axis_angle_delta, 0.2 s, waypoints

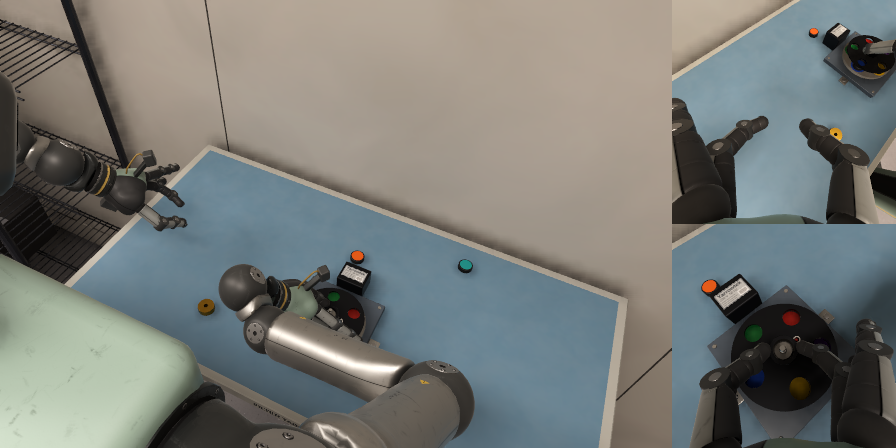R 508 -80 60, 51 -43 -74, -62 -78 2, 28, tips 0 -24 144, 23 85 142, 0 22 146, -23 85 142. L 524 265 164, 48 -51 -71, -75 -67 -2, 36, tips 0 27 145, 23 -102 129, 0 -26 147, -23 -102 129. Base. Camera 13 -297 929, 61 26 -75, 43 -90 4

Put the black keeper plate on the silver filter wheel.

right position: 0.1 0.0 -0.5; rotation: -0.29 0.69 -0.66 0.1; gripper: 1.3; thumb: 0.0 1.5 -0.5; index: 0.0 0.1 0.0; middle: 0.0 -2.2 -0.9; ring: 0.0 0.1 0.0
left position: 0.0 0.0 0.0; gripper: 3.6; thumb: 0.0 0.0 0.0; index: 0.0 0.0 0.0; middle: 0.0 0.0 0.0; ring: 0.0 0.0 0.0
base: 0.0 0.0 0.0
